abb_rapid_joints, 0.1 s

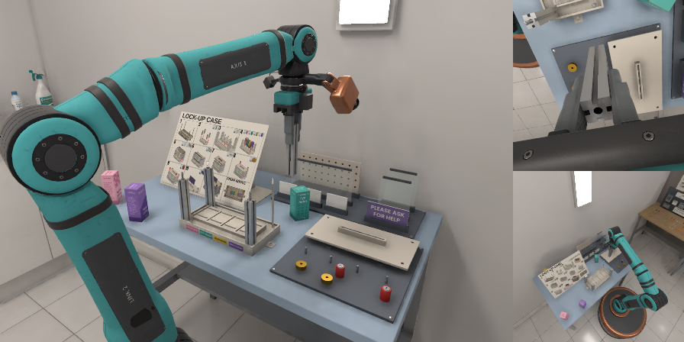R joints 25 -18 99 -1 99 75, 413 -170 1128, 0 -1 -100, 98 -19 0, 22. Base. Camera -402 -427 1377, 85 37 -37, 40 -92 -1
MoveAbsJ [25.4,-18.3,99.0,-0.5,99.3,75.5], vmax, fine, tool0;
g_MoveTo 21.8;
Set_base [0.0,0.0,0.0];

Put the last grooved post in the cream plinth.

MoveAbsJ [18.4,-18.1,96.9,0.2,101.4,82.6], vmax, fine, tool0;
g_MoveTo 0.4;
Set_base [0.1,0.1,0.0];
